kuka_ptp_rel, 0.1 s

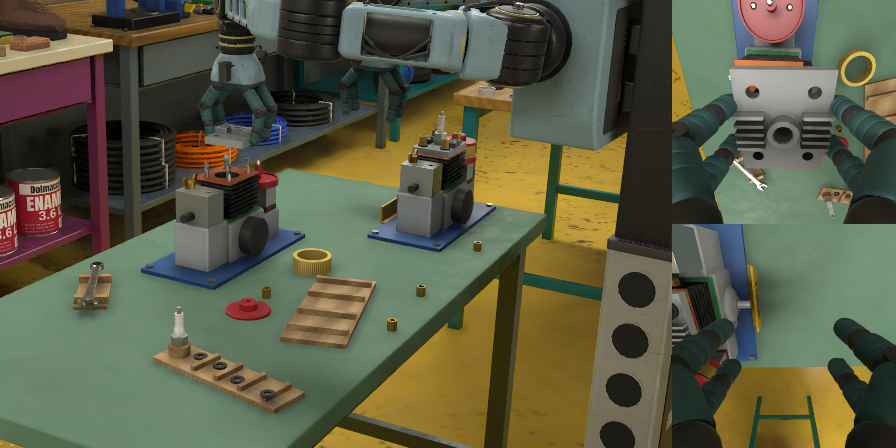R joints 94 36 -92 96 92 -89 56, 491 -126 207, 0 -1 -100, 100 7 0, 75, tips 19 -45 131, 19 46 131, -19 46 131, -19 -45 131. L joints 96 40 -95 79 -84 90 -135, 552 220 219, -1 -1 -100, -99 -10 1, 66, tips 19 40 131, 19 -41 131, -19 -42 131, -19 40 131. Torso joints 710. Base. Camera -489 1617 648, 49 -81 -32, -85 -53 3

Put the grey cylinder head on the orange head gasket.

R: PTP_REL {A1 0.01, A2 0.03, A3 0.00, A4 0.05, A5 0.00, A6 0.00, A7 0.02}
R: GRIP(74.2)
L: PTP_REL {A1 -0.64, A2 -0.28, A3 -0.16, A4 -0.61, A5 -0.24, A6 -0.62, A7 -0.55}
L: GRIP(50.7)
